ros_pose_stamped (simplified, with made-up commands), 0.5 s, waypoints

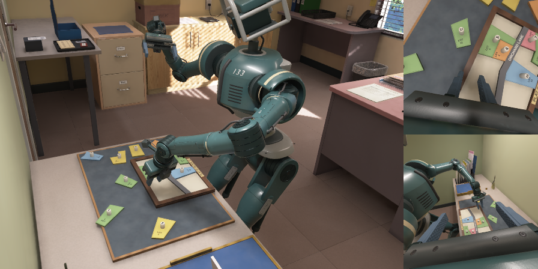R 295 -255 433, 21 91 -35, 97 -17 15, 110. L 453 74 76, 10 -43 -90, -98 -22 0, 34. Base. Camera 787 1065 838, -41 -78 -48, -89 45 4
right_pose: {position: {x: 0.2954, y: -0.2554, z: 0.4335}, orientation: {x: -0.599, y: -0.562, z: -0.474, w: 0.317}}
right_gripper: {position: 0.1100}
left_pose: {position: {x: 0.4534, y: 0.0745, z: 0.0760}, orientation: {x: 0.760, y: -0.610, z: 0.178, w: 0.140}}
left_gripper: {position: 0.0335}
base: {forward: 0.0000, left: 0.0000, turn_left: 0.000}

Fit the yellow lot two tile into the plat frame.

right_pose: {position: {x: 0.2955, y: -0.2555, z: 0.4337}, orientation: {x: -0.599, y: -0.562, z: -0.474, w: 0.317}}
left_pose: {position: {x: 0.4889, y: 0.2597, z: 0.0668}, orientation: {x: 0.753, y: -0.624, z: 0.160, w: 0.133}}
base: {forward: -0.0002, left: 0.0002, turn_left: 0.000}
